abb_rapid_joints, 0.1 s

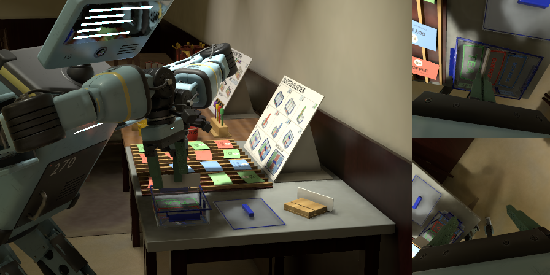R joints 143 37 -90 114 100 -93 77, 476 -138 187, 17 0 -98, -1 -100 0, 110. L joints 147 37 -106 135 102 -76 127, 353 129 89, 0 0 -100, 55 -84 0, 2. Torso joints 306. Base. Camera 1129 -1359 625, -41 88 -25, 91 42 0
T_ROB_R: MoveAbsJ [143.5,37.3,-89.7,114.0,99.7,-92.5,77.3], vmax, fine, tool0;
T_ROB_R: g_MoveTo 110.0;
T_ROB_L: MoveAbsJ [147.0,37.3,-106.0,135.2,102.1,-76.1,127.2], vmax, fine, tool0;
T_ROB_L: g_MoveTo 2.1;
Set_torso [306.2];
Set_base [0.0,0.0,0.0];

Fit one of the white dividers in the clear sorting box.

T_ROB_L: MoveAbsJ [146.5,36.9,-106.3,135.0,101.5,-75.8,128.0], vmax, fine, tool0;
T_ROB_L: g_MoveTo 2.9;
Set_base [-0.2,0.0,0.0];
